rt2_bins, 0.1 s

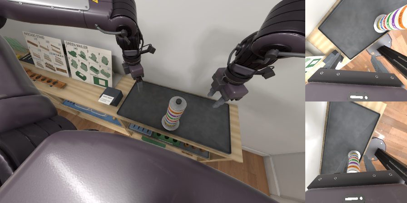R 427 -131 320, 0 0 -100, -91 -42 0, 46. L 427 223 293, 0 0 -100, -71 -71 0, 95. Base. Camera 121 25 672, 50 19 -84, 35 -94 0

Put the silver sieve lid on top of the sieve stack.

1 128 128 128 128 128 128 149 128 128 128 128 128 128 35 128 128 128
